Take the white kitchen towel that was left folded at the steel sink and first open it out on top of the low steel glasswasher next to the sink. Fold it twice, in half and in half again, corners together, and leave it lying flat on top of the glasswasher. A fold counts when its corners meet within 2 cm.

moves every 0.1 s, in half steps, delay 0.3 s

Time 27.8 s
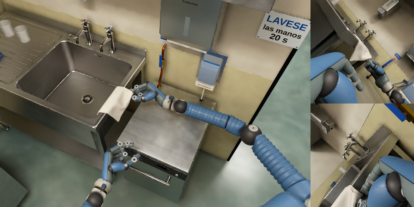C553 R470803492404516479478494597000t528562696i531586698m511572601r481569590e635786418 L477815406586509550550500414028t526463698i527387700m511430620r482435607e422767248

R523394462535486471500i502485494
R521394462537486471500i502484494
R521394462537486471500t501516494
R521394462536486473500
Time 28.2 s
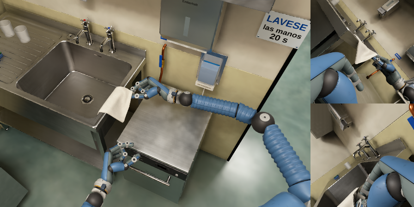C553 R475788485410536476468481593000t528563696i531587698m511572601r481569590e643755422 L477815406586509550550500414028t526463698i527387700m511430620r482435607e422767248

R523392464536486473500
R525392466536488477500
R525394466536488479500e470372427
R525396466534490483500e478394434
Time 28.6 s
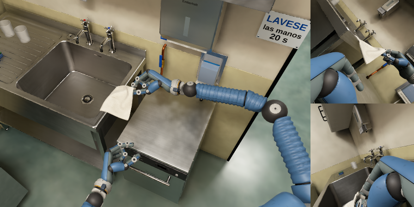C553 R477773480417552479459469585000t527563696i531587698m511572601r481569590e643733417 L477815406586509550550500414028t526463698i527387700m511430620r482435607e422767248

R525396468531490485500
R528398472531490489500
R528400472531490493500
R530402476528490496500
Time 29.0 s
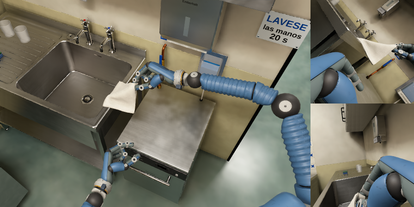C553 R482756474425565486449457574000t527563696i531587698m511572601r481569590e643710407 L477815406586509550550500414028t526463698i527387700m511430620r482435607e422767248

R532402479526490500500
R532404479526488502500
R534404479526490504500
R534402481526490504500
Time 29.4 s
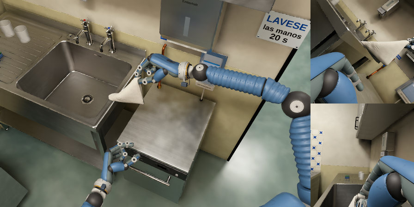C553 R486739470430571495443447563000t527563696i531587698m511572601r481569590e646697399 L477815406586509550550500414028t526463698i527387700m511430620r482435607e422767248

R534402479526490504500
R534402479526488504500
R534404479524488504500
R534402481524488506500
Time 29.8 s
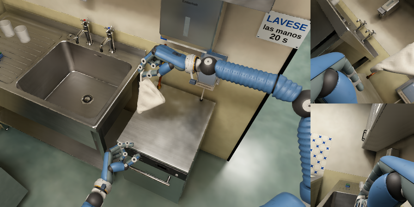C553 R491723467429570503440437550000t527563696i531587698m511572601r481569590e653692396 L477815406586509550550500414028t526463698i527387700m511430620r482435607e422767248

R534402481524490506500
R534404481526490506500
R534406481526490504500
R528426482520492504500
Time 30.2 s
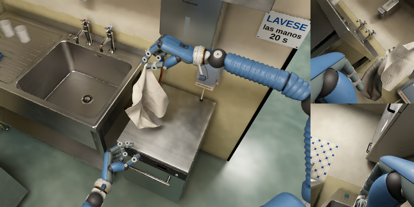C553 R497706464427568509438430535000t527563696i531587698m511572601r481569590e660689394 L477815406586509550550500414028t526463698i527387700m511430620r482435607e422767248

R517456489
hold
hold
hold
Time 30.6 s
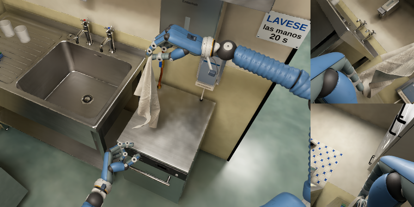C553 R502689461425564516438424520000t527563696i531587698m511572601r481569590e665687392 L477815406586509550550500414028t526463698i527387700m511430620r482435607e422767248

hold
hold
hold
R504498498
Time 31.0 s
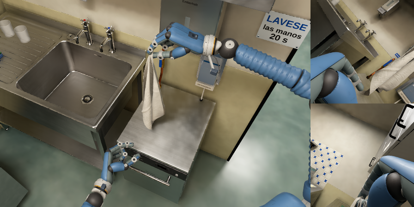C553 R502689461425564515439423519000t527563696i531587698m511572601r481569590e665687393 L477815406586509550550500414028t526463698i527387700m511430620r482435607e422767248

hold
hold
hold
hold
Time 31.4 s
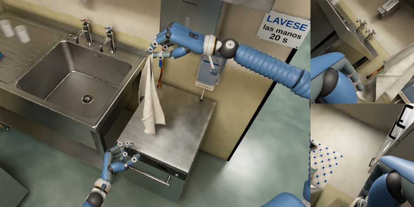C553 R502689461425564515439423519000t527563696i531587698m511572601r481569590e665687393 L477815406586509550550500414028t526463698i527387700m511430620r482435607e422767248

hold
hold
hold
hold
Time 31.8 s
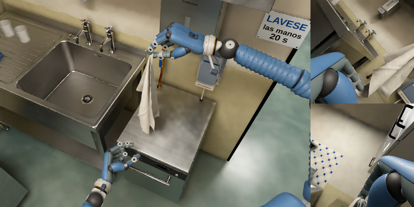C553 R502689461425564515439423519000t527563696i531587698m511572601r481569590e665687393 L477815406586509550550500414028t526463698i527387700m511430620r482435607e422767248

hold
hold
hold
hold
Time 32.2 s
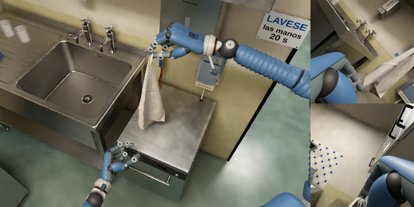C553 R502689461425564515439423519000t527563696i531587698m511572601r481569590e665687393 L477815406586509550551500414028t526463698i527387700m511430620r482435607e422767248

hold
hold
hold
hold
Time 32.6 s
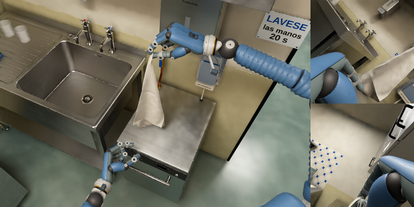C553 R502689461425564515439423519000t527563696i531587698m511572601r481569590e665687393 L477815406586509550551500414028t526463698i527387700m511430620r482435607e422767248

hold
hold
hold
hold
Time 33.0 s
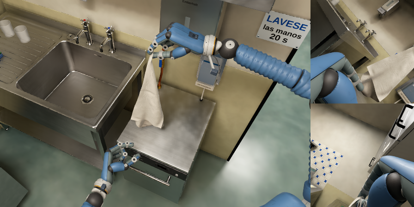C553 R502689461425564515439423519000t527563696i531587698m511572601r481569590e665687393 L477815406586509550551500414028t526463698i527387700m511430620r482435607e422767248

hold
hold
hold
hold
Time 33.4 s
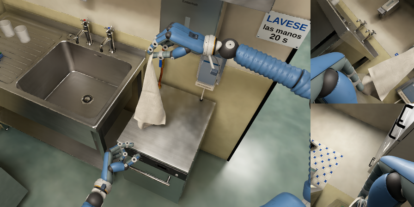C553 R502689461425564515439423519000t527563696i531587698m511572601r481569590e665687393 L477815406586509550550500414028t526463698i527387700m511430620r482435607e422767248

hold
hold
hold
hold
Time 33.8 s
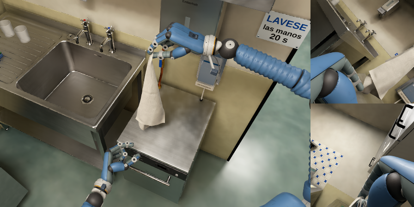C553 R502689461425564515439423519000t527563696i531587698m511572601r481569590e665687393 L477815406586509550550500414028t526463698i527387700m511430620r482435607e422767248

hold
hold
hold
hold
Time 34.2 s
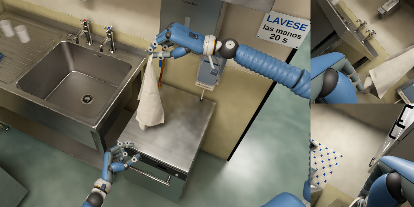C553 R502689461425564515439423519000t527563696i531587698m511572601r481569590e665687393 L477815406586509550550500414028t526463698i527387700m511430620r482435607e422767248

hold
hold
hold
hold
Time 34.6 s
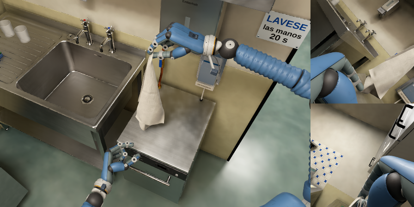C553 R502689461425564515439423519000t527563696i531587698m511572601r481569590e665687393 L477815406586509550550500414028t526463698i527387700m511430620r482435607e422767248

hold
hold
hold
hold
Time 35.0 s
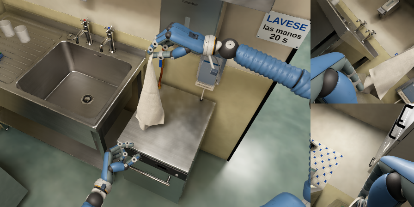C553 R502689461425564515439423519000t527563696i531587698m511572601r481569590e665687393 L477815406586509550550500414028t526463698i527387700m511430620r482435607e422767248

hold
hold
hold
hold
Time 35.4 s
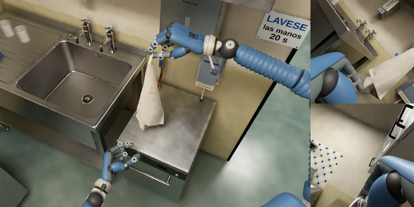C553 R502689461425564515439423519000t527563696i531587698m511572601r481569590e665687393 L477815406586509550550500414028t526463698i527387700m511430620r482435607e422767248

hold
hold
hold
hold
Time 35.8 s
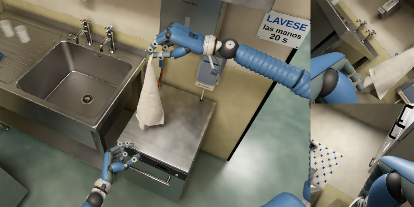C553 R502689461425564515439423519000t527563696i531587698m511572601r481569590e665687393 L477815406586509550550500414028t526463698i527387700m511430620r482435607e422767248

hold
hold
hold
hold
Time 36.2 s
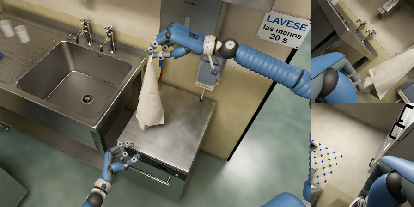C553 R502689461425564515439423519000t527563696i531587698m511572601r481569590e665687393 L477815406586509550550500414028t526463698i527387700m511430620r482435607e422767248

hold
hold
hold
hold
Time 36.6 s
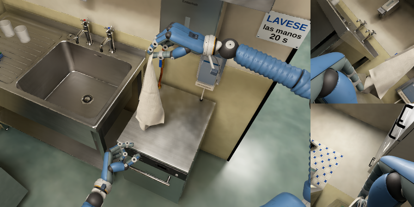C553 R502689461425564515439423519000t527563696i531587698m511572601r481569590e665687393 L477815406586509550551500414028t526463698i527387700m511430620r482435607e422767248

hold
hold
hold
hold
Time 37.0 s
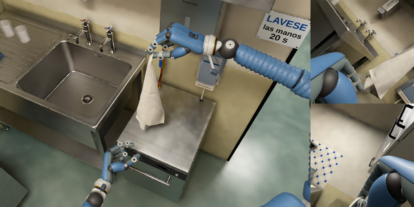C553 R502689461425564515439423519000t527563696i531587698m511572601r481569590e665687393 L477815406586509550551500414028t526463698i527387700m511430620r482435607e422767248

hold
hold
hold
hold
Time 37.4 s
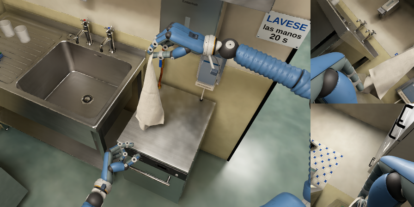C553 R502689461425564515439423519000t527563696i531587698m511572601r481569590e665687393 L477815406586509550550500414028t526463698i527387700m511430620r482435607e422767248

hold
hold
hold
R506496499500498500500 Li500501500
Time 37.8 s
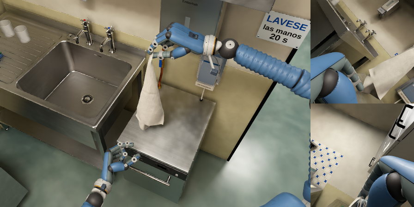C553 R502689461425564515439423519000t527563696i531587698m511572601r481569590e665687393 L477815406586509550550500414028t526463698i527387700m511430620r482435607e422767248

R509494493500490500500 L498490502500502500500
R513492489500482500500 L494484505t500499500i499500500
R515492485500476502500 L491478507500504500500i500501500
R517492483500472502500e473536532 L491476507i500501500
R518492481500472502500e467536529 L489476507500504500500t500496500i500504500m500500498r500500498
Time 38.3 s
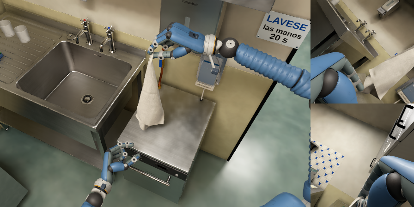C553 R503688461424564513438423517000t527563696i531587698m511572601r481569590e665688393 L477814406586509550550500413028t526463698i527388700m511430620r482435607e422767248

R516490481500472500500e460536527 L489476507500504500500t501500500i499500500m500499500r500500501
R514492479498472500500e451538528 L489476507500504500500t500497500i500503500m500500499r500500499
R514492481498472500500 L489476507500504500500t500501500i500501500m500500501r500500501
R514494481498472500500 L489478507500504500500i500501500
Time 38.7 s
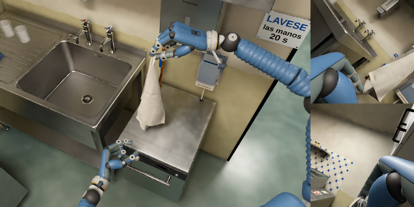C553 R505687458423564501436423507000t526563696i531586698m511572601r481569590e664693398 L475811408587509548548500412024t526460698i527390700m511430618r482435606e422765249

R516492481498472502500 L489478507t500501500
R514492481498472500500 L489476509502504500500
R514492481500472500500 L491476507i500501500
R514492481500472500500 L491476507500504502500t500496499i500504499m500500499r500500498
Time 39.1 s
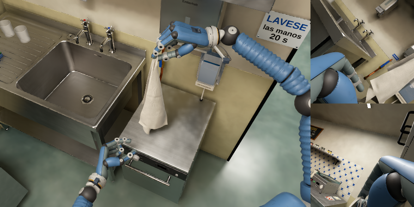C553 R507687454424564488436423497000t526563696i531586698m511572601r481569590e658697401 L473808409589508546546499411024t526461698i527390700m511430619r482436607e422763251

R514494479498474500500 L491478507500504502500t500499500i500501500m500500501r501500500
R511496483498480500500 L494482503t500497500i500503500m500500499r500500499
L498488502t500495499i500505499m500500495r500500496
Lt500501500i500499500m500499501r500500501
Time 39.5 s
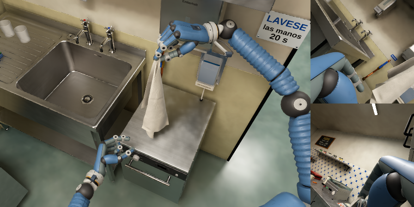C553 R509685450427564476437423486000t526563696i531586698m511572601r481569590e648703404 L471804411590509544544500410022t527459697i528392699m511430619r482435606e422761252

L502496498r500500502
hold
hold
R504500494
